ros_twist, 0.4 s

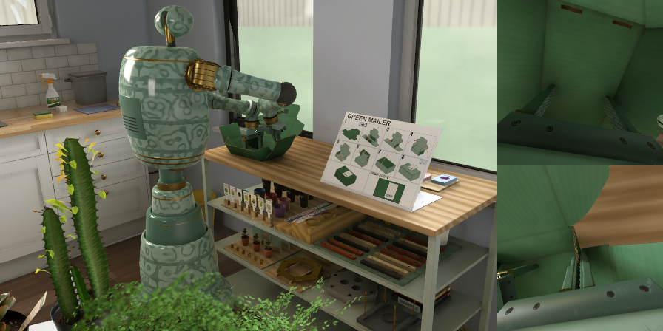R 511 -137 66, 34 3 -94, 10 -100 0, 3. L 454 -17 15, 0 -1 -100, -100 -8 0, 89. Base. Camera -993 -1754 677, 60 74 -31, 77 -64 -4

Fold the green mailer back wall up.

right_twist: {linear: {x: -0.062, y: -0.006, z: -0.056}, angular: {x: 0.03, y: -0.33, z: 0.01}}
right_gripper: {position: 0.005}
left_twist: {linear: {x: 0.000, y: 0.000, z: 0.000}, angular: {x: 0.00, y: 0.00, z: 0.00}}
left_gripper: {position: 0.090}
cmd_vel: {linear: {x: 0.000, y: 0.000}, angular: {z: 0.000}}
